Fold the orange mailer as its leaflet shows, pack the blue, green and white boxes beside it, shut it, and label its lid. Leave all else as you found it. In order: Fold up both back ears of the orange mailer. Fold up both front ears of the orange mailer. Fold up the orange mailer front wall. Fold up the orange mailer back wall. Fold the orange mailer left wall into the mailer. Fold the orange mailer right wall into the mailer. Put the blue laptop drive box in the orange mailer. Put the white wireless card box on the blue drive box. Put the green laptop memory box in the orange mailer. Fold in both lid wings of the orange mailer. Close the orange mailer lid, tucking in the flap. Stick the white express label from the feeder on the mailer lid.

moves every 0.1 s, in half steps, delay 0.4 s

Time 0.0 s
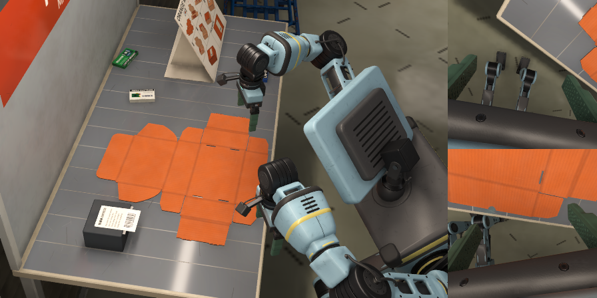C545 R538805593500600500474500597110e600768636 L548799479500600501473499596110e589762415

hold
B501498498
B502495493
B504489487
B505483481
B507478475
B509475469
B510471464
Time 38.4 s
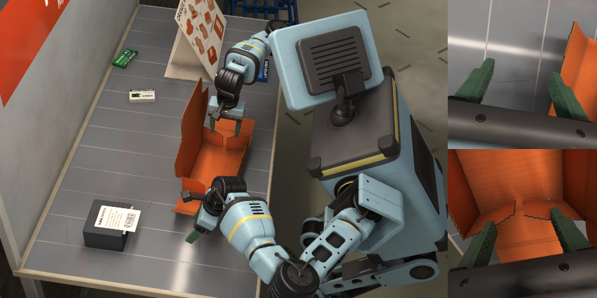C545 R523835605499600500402499519069e564783671 L501831509460591508519500598070e558785435

L518478581
L511490553
hold
hold
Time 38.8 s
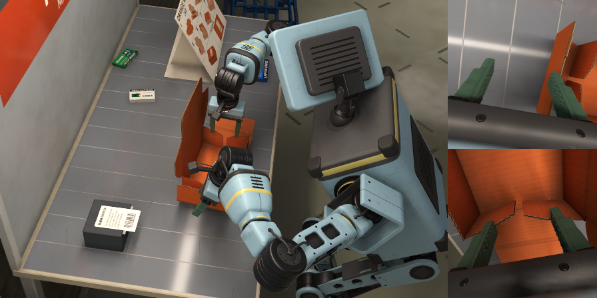C545 R523835605499600500402499519069e564783671 L505820525460591508519500598070e549778446

hold
hold
L500502532499508498507
L501502559499512498500
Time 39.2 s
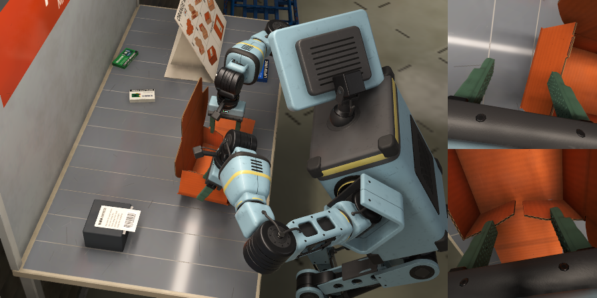C545 R523835605499600500402499519069e564783671 L507819531460591508519500598070e546776451

L502506568500508500500e474482551
L503514563
L505526557
L504540553
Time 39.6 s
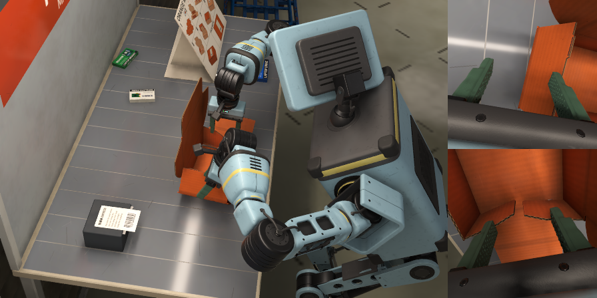C545 R523835605499600500402499520069e564783671 L507819537461592510524500597077e543775456

L499552534
L493556514
L491554501
L492550496e495520496
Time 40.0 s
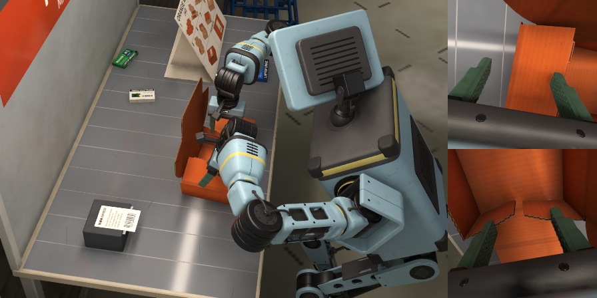C545 R523835605499600500402499520069e564783671 L509824550461591510525500597077e537774467

L490550492e496518498
L489558491
L489562491
L489570491
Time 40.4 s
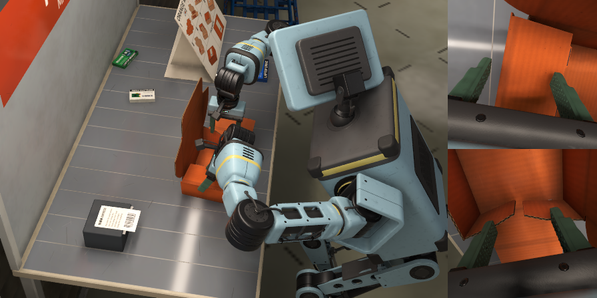C545 R523835605499600499402499520069e564783671 L508835552460591512525499597077e535779468

L489554491
hold
hold
L498500501
